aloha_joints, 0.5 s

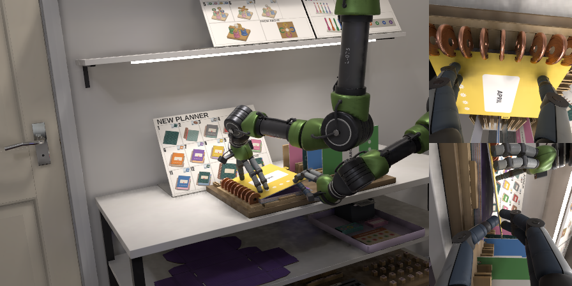R joints -81 7 63 -55 -69 88, 367 195 855, 99 15 1, -4 14 99, 1, tips 0 -11 145, 12 6 146, -12 7 146. L joints 22 -2 98 30 -66 156, 489 299 849, -2 -26 -96, 100 -5 -1, 126, tips 0 75 146, 12 -75 146, -12 -74 146. Torso joints 696. Base. Camera -796 1016 1295, 89 -41 -21, -43 -90 -8
[0.387, -0.032, 1.719, 0.521, -1.157, 2.716, 1.00, 0.000, 0.075, 0.146, 0.012, -0.075, 0.146, -0.012, -0.074, 0.146, -1.411, 0.130, 1.101, -0.957, -1.213, 1.540, 0.01, 0.000, -0.011, 0.145, 0.012, 0.006, 0.146, -0.012, 0.007, 0.146, 0.696, 0.000, 0.000, 0.000]

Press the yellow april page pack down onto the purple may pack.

[0.386, -0.030, 1.710, 0.518, -1.157, 2.715, 1.00, 0.000, 0.076, 0.146, 0.012, -0.072, 0.147, -0.012, -0.074, 0.146, -1.422, 0.128, 1.103, -0.956, -1.221, 1.547, 0.03, 0.000, -0.011, 0.145, 0.012, 0.008, 0.146, -0.012, 0.009, 0.146, 0.696, 0.000, 0.000, 0.000]
